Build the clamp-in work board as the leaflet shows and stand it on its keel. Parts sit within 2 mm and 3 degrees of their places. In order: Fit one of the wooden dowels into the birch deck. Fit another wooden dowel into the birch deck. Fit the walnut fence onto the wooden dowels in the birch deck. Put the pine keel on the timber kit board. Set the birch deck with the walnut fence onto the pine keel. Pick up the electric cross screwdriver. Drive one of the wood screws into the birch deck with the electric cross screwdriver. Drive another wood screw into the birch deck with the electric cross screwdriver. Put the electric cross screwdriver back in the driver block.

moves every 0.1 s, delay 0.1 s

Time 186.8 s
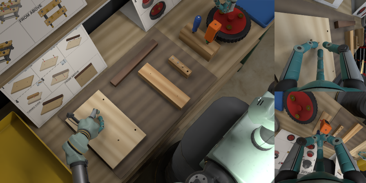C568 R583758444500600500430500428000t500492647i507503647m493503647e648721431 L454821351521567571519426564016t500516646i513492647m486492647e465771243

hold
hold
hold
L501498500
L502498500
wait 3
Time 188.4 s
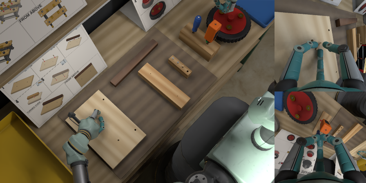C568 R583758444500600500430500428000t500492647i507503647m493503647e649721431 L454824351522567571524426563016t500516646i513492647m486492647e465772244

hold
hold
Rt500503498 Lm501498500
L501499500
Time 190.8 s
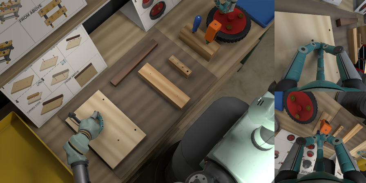C568 R583758444500600500430500428000t500491646i507503647m493503647e649721431 L454824351522567571524426563000t500507647i507497647m492497646e465773244

L502487503490499503500
L503484506480499505500
L504486509471498508500
L504489510465498510500
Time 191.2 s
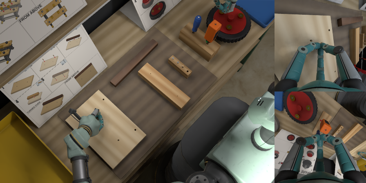C568 R583758444500600500430500428000t500491646i507503647m493503647e649721431 L455821352519576562526435571000t500507647i507497647m492497646e463769247

L504490511462497512500
L503491511461497512500
L503491511462497512500
L503491509468497510500
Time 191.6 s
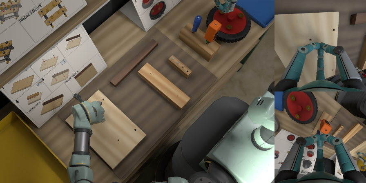C568 R583758444500600500430500428000t500491646i507503647m493503647e649721431 L456820355509596527530471591000t500507647i507497647m492497646e458759265

L502492506475498508500
Rt500504499 L501495503484499505500
L501497500
L501498499497500501500
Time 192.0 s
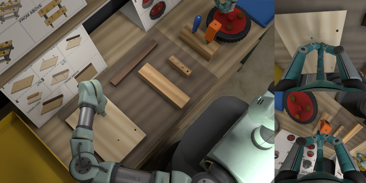C568 R583758445500600500430500428000t500492647i507503647m493503647e649721431 L456818357500600501529498596000t500507647i507497647m492497646e458750284

hold
hold
hold
Lt500497499
Lt500508503i504497502m496496502
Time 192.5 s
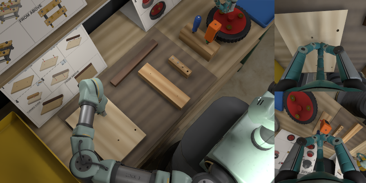C568 R583758444500600500430500428000t500492647i507503647m494503647e649721431 L456818357500600500529500596000t500507647i507497647m492497646e459750286

Lt500525507i520488507m480487507
Lt500556505i543475506m452471505
Lt500556500i554469499m443467498
Lt500540495i541476495
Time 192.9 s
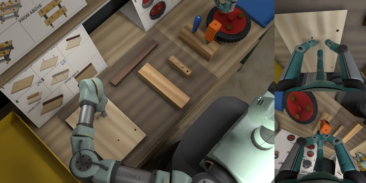C568 R583758444500600500430500428000t500492647i507503647m494503647e649721431 L456818357500600500529500596049t500535654i526485653m472484653e459750286

Lt500524493i527484492m477487493
hold
hold
Lt500503499i502499499
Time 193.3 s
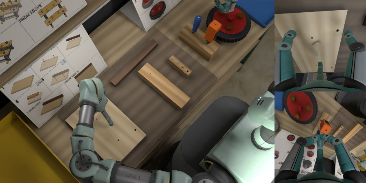C568 R583758444500600500430500428000t500492647i507503647m494503647e649721431 L456818357500600500529500596142t500580647i569460647m430460647e459750286

Lt500491500i494503500m505503500
Lt500485500i489506500m510506500
Lt500488500i490506500m510506500
Lt500493499i490506499m509505499
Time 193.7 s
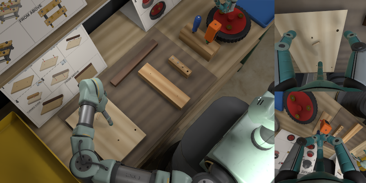C568 R583758444500600500430500428000t500492647i507503647m494503647e649721431 L456818357500600500529500596132t500573647i564463647m435462647e459750286

Lt500496500i490506500m509505500
Rt500503498 Lt500496500i490506500m509505500
Lt500495500i489506500m510506500
Lt500493500i490506500m510506500
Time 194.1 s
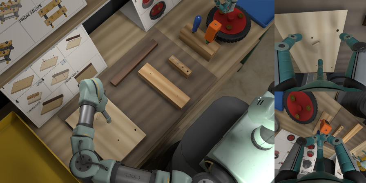C568 R583758444500600500430500428000t500492647i507503647m494503647e649721431 L456818357500600500529500596108t500564647i552470647m446469647e459750286

Lt500492500i490506500m510506500
Lt500492500i489506496m510506499
Lt500492500i490506492m510506495
Lt500492500i489506487m510506490
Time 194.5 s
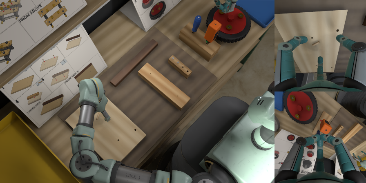C568 R583758444500600500430500428000t500491646i507503647m494503647e649721431 L456818357500600500529500596083t500555647i539478646m459476647e459750286

Lt500492500i490506490m511506487
Lt500488494i490506494m510506491
Lt500488490i491505498m510505495
Lt500488488i490506500m509505499
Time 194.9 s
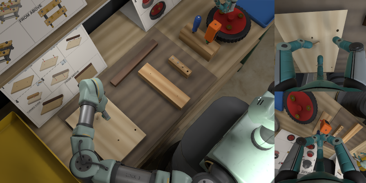C568 R583758444500600500430500428000t500491646i507503647m494503647e649721431 L456818357500600500529500596050t500541643i524486633m474485633e459750286

Lt500489492i495503500m509505500
Lt500491496i495503500m504503500
Lt500493498m504503499
Lt500495499
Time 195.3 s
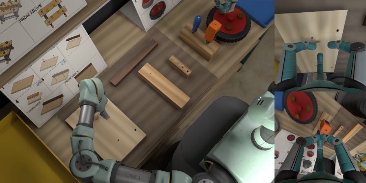C568 R583758444500600500430500428000t500491646i507503647m494503647e649721431 L456818357500600500529500596030t500528634i517490633m482490633e459750286

Lt500495500m502501500
Lt500497499i498501499m501500499
Lt500491496i490506493m510505494
Lt500495500i501500500m501500500
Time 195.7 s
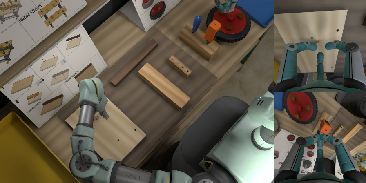C568 R583758444500600500430500428000t500491646i507503647m494503647e649721431 L456818357500600500529500596022t500522633i515492633m484491632e459750286

Lt500493497i493504495m508505495
Lt500501502i505497503m495498503
hold
hold
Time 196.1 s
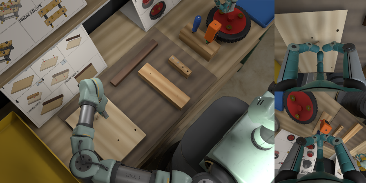C568 R583758444500600500430500428000t500491646i507503647m494503647e649721431 L456818357500600500529500596012t500516631i511494630m489494630e459750286

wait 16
Rt500504498
hold
hold
hold
L500500499
L500502499
L500503499
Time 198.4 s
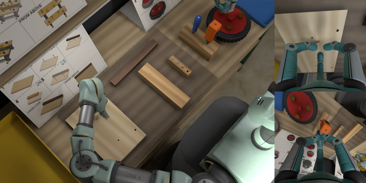C568 R583758444500600500430500428000t500492646i507503647m494503647e649721431 L456818357500600500529500596019t500518633i515492632m485492632e459750286

L500504499
L500504498
L500504498
L501504498
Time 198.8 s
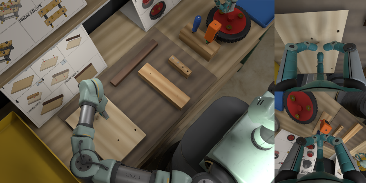C568 R583758444500600500430500428000t500492646i507503647m494503647e649721431 L456820357500600500529500596019t500518633i515492632m485492632e459750287

hold
hold
hold
L500499499
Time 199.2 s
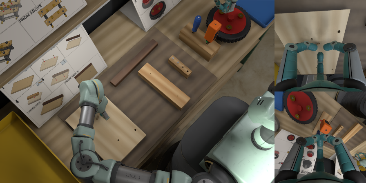C568 R583758444500600500430500428000t500492646i507503647m494503647e649721431 L456821357500600500529500596019t500518633i515492632m485492632e459751286

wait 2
L499505497
L498510495
L497514494
L497513494
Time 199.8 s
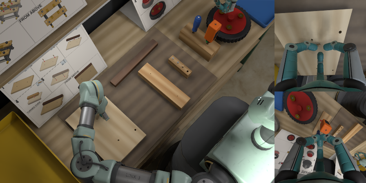C568 R583758444500600500430500428000t500492646i507503647m494503647e649721431 L455823356500600500529500596019t500518633i515492632m485492632e459752286

L498512496
L500510497
hold
L501503499
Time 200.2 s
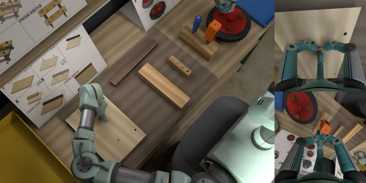C568 R583758444500600500430500428000t500492646i507503647m494503647e649721431 L455827355500600500529500596019t500518633i515492632m485492632e459754286

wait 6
L500499498
hold
hold
hold
hold
L500500499
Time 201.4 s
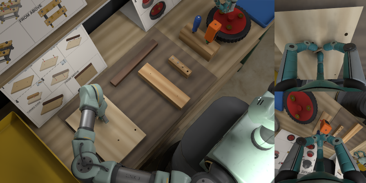C568 R583758444500600500430500428000t500492646i507503647m494503647e649721431 L455828355500600500529500596019t500518633i515492632m485492632e459755285

Rm504498498
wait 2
Lt500495500i497502500m504502500
Lt500494500i496502500
Li496502500m504502500
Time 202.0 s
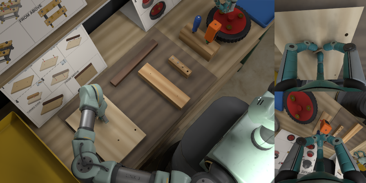C568 R583758444500600500430500428000t500492646i507503647m493503647e649721431 L455828355500600500529500596017t500517633i514492632m485492633e459755286

Lt500495500i496502500m504502500
Lt500496500i496502500m504502500
Lt500495500i496502500m504502500
L500500498t500500499i499500499m501500499
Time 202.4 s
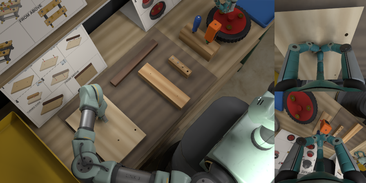C568 R583758444500600500430500428000t500492646i507503647m493503647e649721431 L455828355500600500529500596006t500510633i510494633m490494633e459755286

Lt500499498i496502497m504502497
Lt500498497i495503495m505503495
Li495502496m505502496
L501500499t500498499m505502497
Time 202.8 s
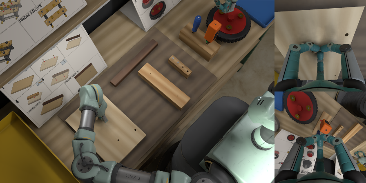C568 R583758444500600500430500428000t500492646i507503647m493503647e649721431 L455828355500600500529500596005t500509632i510495633m490495633e459755285

L501500499
L501500499
L501501499
hold
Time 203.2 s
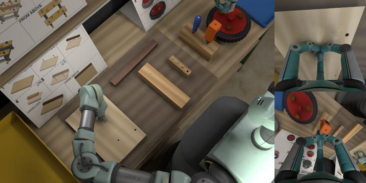C568 R583758444500600500430500428000t500492646i507503647m493503647e649721431 L455829355500600500529500596004t500509631i509495632m490495632e459756285

hold
L500500499
hold
hold
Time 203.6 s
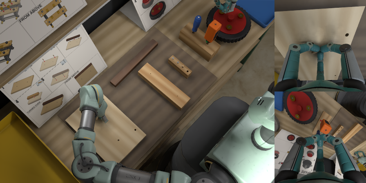C568 R583758444500600500430500428000t500492646i507503647m493503647e649721431 L455829355500600500529500596004t500509631i509495632m491495632e459756286

hold
hold
hold
hold
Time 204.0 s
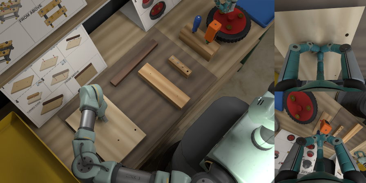C568 R583758444500600500430500428000t500492646i507503647m493503647e649721431 L455829355500600500529500596004t500509631i509495632m491495632e459756286

hold
L500497499
L500494499
L501492499
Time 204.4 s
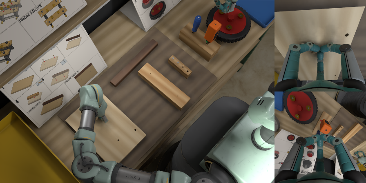C568 R583758444500600500430500428000t500492646i507503647m493503647e649721431 L455829355500600500529500596004t500509631i509495632m491495632e459756286

L501490498
L501490498
L500491498
L500493499t500499500i495501497m505501497
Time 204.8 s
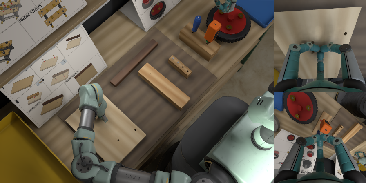C568 R583758444500600500430500428000t500492646i507503647m493503647e649721431 L455826355500600500529500596004t500509631i509495632m491495632e459754285

hold
hold
hold
R493499492500492500500t500503499i496497498 L501490499500499500500
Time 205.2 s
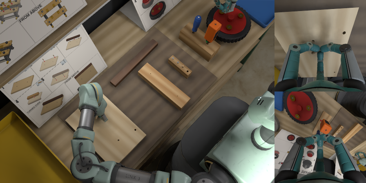C568 R583758444500600500430500428000t500492646i507503647m493503647e649721431 L455825355500600500529500596004t500509632i509495632m491495632e459753285

R484500485500483500500t500500499i500499498m501500498 L503481499500496500500
R473502476500472500500t500494500i507503500m493504500 L509478501500487500500
R466503469500464500500t500490500i511506500m489507500 L515480503500478500500
R461504465500459500500 L522486506500468500500
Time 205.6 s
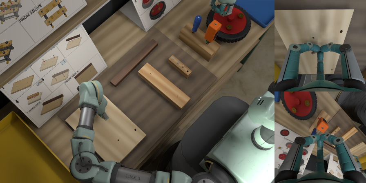C568 R578758440500600500445500416006t500488646i510504646m491505646e646720431 L456820355500600500522500598004t500509632i509495632m491495632e458751285

R459504463500457500500 L526490507500462500500
R459504463500456500500i502502500m498501500 L528492508500458500500
R459504463500456500500i500501500 L529494508500457499500
R459506462501456502500m501500500 L529495508500456498500
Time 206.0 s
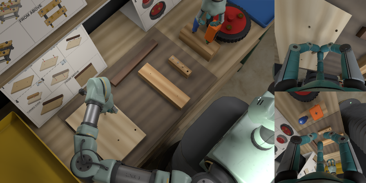C568 R565760429500600500489500401023t500481646i517509646m483510647e635718433 L464817358500600500482500598004t500509632i509495632m491495632e459752287

R459508462501457503500i499500500 L530496508499456497500
R461513462503457506500 L529497508498457495500
R463517462504457508500 L529498508497457492500
R465523462506458512500t500501500i499500500m501499500 L528500508496458489500
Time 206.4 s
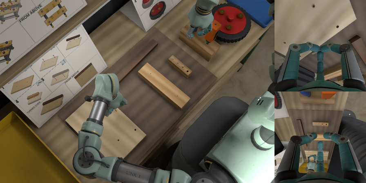C568 R550764416495600502541504409022t500481646i516509646m484510647e620718434 L474816361505600499435504576004t500509632i509495632m491495632e461756292

R467528462506459515500 L527502507496458486500
R469532462507461518500 L527504508496460483500
R470535463507462520500 L526505507496461481500e509534502
R470536463507462521500 L525507507496462479500
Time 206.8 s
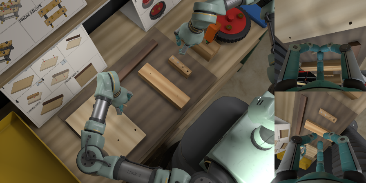C568 R541772406480598504571517432020t500482646i516509646m484509647e615723435 L482817364519598500412517545004t500509632i509495632m491495632e462761293

R471538463507462521500 L524508506496463477500
R471538463507462521500 L523508506496463476500
R471538464507462522500 L523508505497463476500
R471538464507462522500 L523509505497464476500
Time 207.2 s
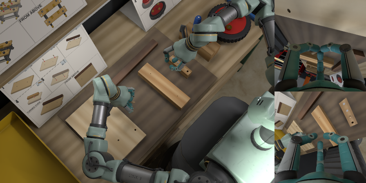C568 R530784395458591498586539467020t500482646i516509646m484509647e613735436 L490820366541591508409540506004t500509632i509495632m491495632e465773292

R471538465508462522500 L523508504497465477500
R471539465508462522500e494544496 L520507504497470480500
R471539466507464521500 L516505503498477485500i494501496
R472536470506469518500 L510503502499485490500
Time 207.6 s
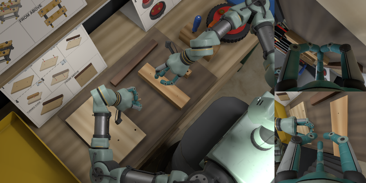C568 R520796384442580484580560506020t500482646i516509646m484509647e611749436 L497822368556580523425560473004t500509632i509495632m491495632e470786286

R474533475505476514500
R477528481504484510500
R479525485502490506500 Lt500500501
R481522488
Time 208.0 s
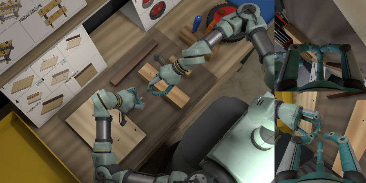C568 R512807376436572472566570529020t500482646i516509646m484509647e607760434 L499823369558576528432565466004t500509632i509495632m491495632e472791283

R483519490
R488513493 Lt500499499
R494507496
hold
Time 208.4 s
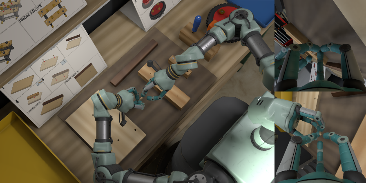C568 R507812373436571470564571531020t500482646i516509646m484509647e602765431 L499823369558576528432565466004t500509632i509495632m491495632e472791283

hold
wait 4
R502499500
hold
hold
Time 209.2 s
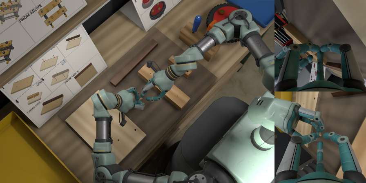C568 R506813373436571470564571531020t500482646i516509646m484509647e601766431 L499823369558576528432565466004t500509632i509495632m491495632e472791283

hold
hold
R497503498
R494507496
R492510495
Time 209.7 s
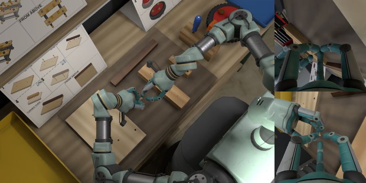C568 R506814373436571470564571531020t500482646i516509646m484509647e601766431 L499823369558576528432565466004t500509632i509495632m491495632e472791283

R492509495
R493507495
R495506496
R497504497
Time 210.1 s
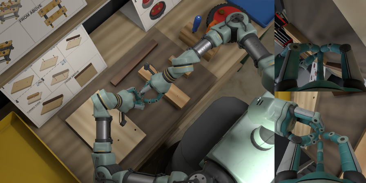C568 R503817371436571470564571531020t500482646i516509646m484509647e599769429 L499823369558576528432565466004t500509632i509495632m491495632e472791283

hold
hold
hold
Rt500504500i497498500m504498500
Ri496498500
